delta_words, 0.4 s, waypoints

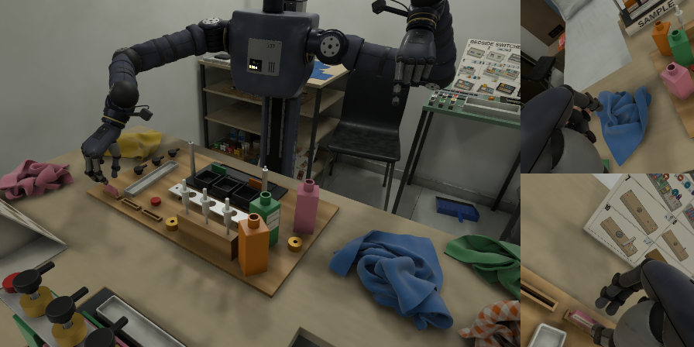R -392 483 754, 1 100 -1, -55 0 -84, 17, tips 15 31 124, 24 63 126, 6 63 125, -10 40 66, -21 39 59. L 324 227 747, 0 100 0, 38 0 92, 72, tips 15 12 123, 15 -105 124, 6 -44 74, -10 -40 67, -21 -38 60. Base. Camera 1357, 2 52 85, 100 -3 0

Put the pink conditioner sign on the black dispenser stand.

R left 2 down 27 near 1 tipaway 0 open 1t500500500i500500500r500500500l500500500 L right 1 open 1t500500500i500500501m500500500r500500500l500500500 B500500500
